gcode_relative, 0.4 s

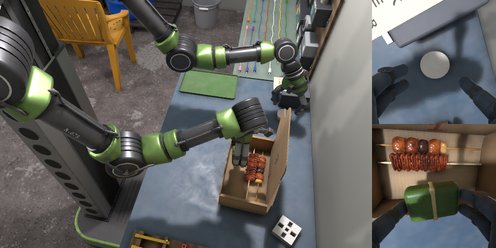R 527 5 888, 1 -18 -98, 7 -98 18, 67, tips 0 -43 145, 12 41 146, -12 41 147. L 680 275 857, 0 0 -100, 87 -50 0, 69, tips 0 44 145, 12 -43 146, -12 -42 146. Base. Camera 497 -505 1684, -17 59 -79, 97 23 -4

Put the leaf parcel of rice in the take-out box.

T1 G91 G1 X0.6 Y13.1 Z-0.9 A1.6 B2.4 C-2.6 S52.4
T2 G91 G1 X0.0 Y0.0 Z0.0 A0.0 B0.0 C0.0 S69.8
